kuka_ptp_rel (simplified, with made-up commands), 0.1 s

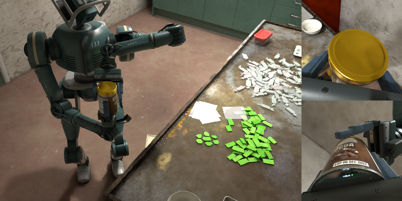R joints 36 -14 -50 58 19 89 -150, 432 86 305, -1 -1 100, -98 18 -1, 76. L joints 124 39 -103 138 57 -79 98, 436 90 308, 82 -12 -55, -14 -99 1, 94. Torso joints 327. Camera 1391 68 1060, -76 16 -63, 19 98 2

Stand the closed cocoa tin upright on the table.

R: GRIP(66.2)
L: GRIP(56.6)
